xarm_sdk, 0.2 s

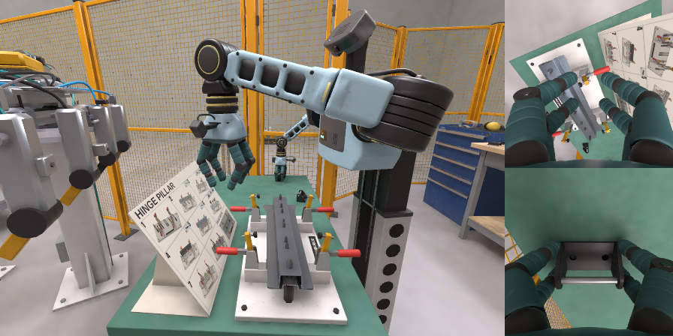R 162 -542 17, 0 1 -100, 41 91 1, 63, tips 18 -39 130, 19 40 131, -19 40 131, -19 -39 131. L 484 321 328, 0 0 -100, 86 -52 0, 26, tips 19 22 131, 19 -21 131, -19 -21 131, -19 21 131. Base. Camera 479 774 487, -10 -95 -29, -99 12 -2
right.set_servo_cartesian([162.0, -542.1, 17.1, 179.6, 0.0, 155.5])
right.set_gripper_position(477)
right.move_thumb(18.3, -38.8, 130.5)
right.move_index(18.6, 40.2, 131.2)
right.move_middle(-18.6, 39.6, 131.2)
right.move_ring(-18.6, -39.4, 131.0)
left.set_servo_cartesian([483.7, 320.6, 327.9, 179.8, 0.2, 58.8])
left.set_gripper_position(201)
left.move_thumb(18.6, 21.6, 131.2)
left.move_index(18.6, -21.0, 131.2)
left.move_middle(-18.6, -21.0, 131.1)
left.move_ring(-18.6, 21.3, 131.0)
base.move(0.0, 0.0, 0.0)

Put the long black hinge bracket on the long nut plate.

right.set_servo_cartesian([163.9, -540.7, 29.5, 179.6, -0.1, 156.7])
right.set_gripper_position(364)
right.move_thumb(18.4, -3.0, 119.9)
right.move_index(18.6, -11.8, 110.2)
right.move_middle(-18.6, -12.3, 109.2)
right.move_ring(-18.6, 11.4, 110.1)
left.set_servo_cartesian([484.1, 320.6, 327.8, 179.8, 0.2, 58.8])
left.set_gripper_position(204)
left.move_thumb(18.6, 21.8, 131.3)
left.move_index(18.6, -21.2, 131.3)
left.move_middle(-18.6, -21.3, 131.2)
left.move_ring(-18.6, 21.3, 131.2)
base.move(-0.2, 0.0, 0.0)
